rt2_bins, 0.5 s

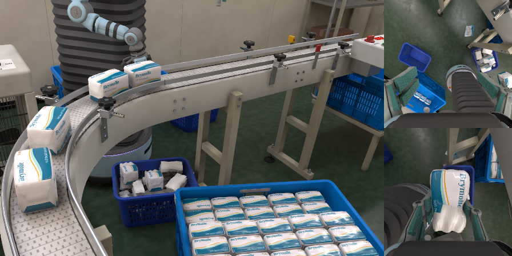R 315 -246 662, 24 10 -97, 41 -91 0, 57. L 552 212 961, 0 0 -100, 0 -100 0, 120. Camera 750 -1634 1304, -14 85 -50, 98 19 7

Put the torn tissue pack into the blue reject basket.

0 128 128 110 128 128 128 136 128 128 110 128 128 128 0
